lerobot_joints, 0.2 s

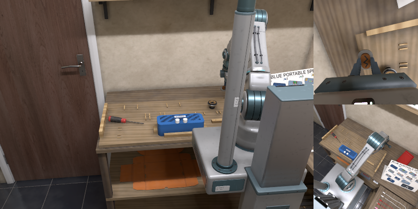R joints 13 45 8 94 -15 32 -80, 651 -87 122, 18 -7 -98, -98 10 -19, 27. Torso joints 580. Base. Camera -759 424 820, 87 -5 -49, -7 -100 -2
{"j1.pos": 12.9, "j2.pos": 44.6, "j3.pos": 7.8, "j4.pos": 93.7, "j5.pos": -14.9, "j6.pos": 32.0, "j7.pos": -79.7, "grip.pos": 24, "t1.pos": 580.5, "forward.pos": 0.0, "left.pos": 0.0, "turn_left.pos": 0.0}

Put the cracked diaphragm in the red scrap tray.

{"j1.pos": 16.7, "j2.pos": 46.6, "j3.pos": 7.2, "j4.pos": 90.0, "j5.pos": -15.7, "j6.pos": 30.8, "j7.pos": -82.1, "grip.pos": 0, "t1.pos": 580.5, "forward.pos": 0.0, "left.pos": 0.0, "turn_left.pos": 0.0}
